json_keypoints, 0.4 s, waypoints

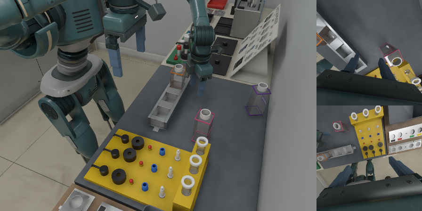R 366 -199 431, 0 0 -100, 0 -100 0, 110. L 487 62 185, 0 0 -100, 64 -76 0, 56. Base. Camera 626 -636 740, -29 68 -68, 92 39 0
{"right": {"points": [366.2, -199.0, 550.8, 366.3, -134.0, 430.8, 366.3, -264.0, 430.8]}, "left": {"points": [486.3, 61.4, 305.0, 511.1, 32.9, 184.9, 462.2, 90.8, 185.0]}, "base": [0.0, 0.0, 0.000]}

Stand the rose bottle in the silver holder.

{"right": {"points": [366.1, -199.1, 550.8, 366.2, -134.0, 430.9, 366.2, -264.0, 430.8]}, "left": {"points": [546.6, -15.2, 295.0, 569.7, -45.6, 175.1, 525.2, 15.7, 174.9]}}
